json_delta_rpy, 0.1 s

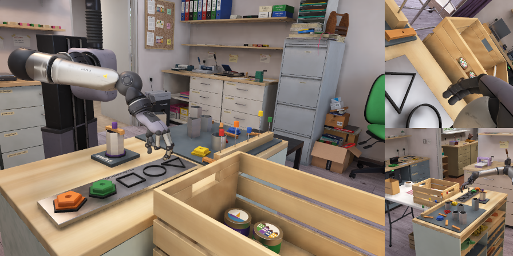R 529 -397 65, 0 -1 -100, 95 -31 0, 49, tips 13 9 105, 20 70 105, 5 70 105, -8 33 56. Base. Camera 810 -1016 340, -28 92 -28, 95 30 5

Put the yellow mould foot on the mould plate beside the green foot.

{"arm": {"position": {"x": 12.4, "y": 26.9, "z": 0.9}, "rotation": {"roll": 0.1, "pitch": 0.1, "yaw": 1.0}}}
